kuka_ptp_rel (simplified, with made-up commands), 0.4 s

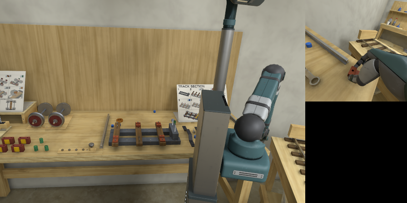R joints -63 54 117 -36 42, 275 502 16, -24 41 -88, 86 52 0, 13, tips 15 28 124, 16 68 125, 7 44 70. Torso joints 703. Base. Camera -208 -846 781, -15 92 -37, 98 17 4

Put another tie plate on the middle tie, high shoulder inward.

PTP_REL {A1 0.81, A2 -4.99, A3 2.42, A4 2.58, A5 -0.03}
GRIP(0.0)
SET_middle({middle_x 0.0, middle_y 0.1, middle_z -3.2})
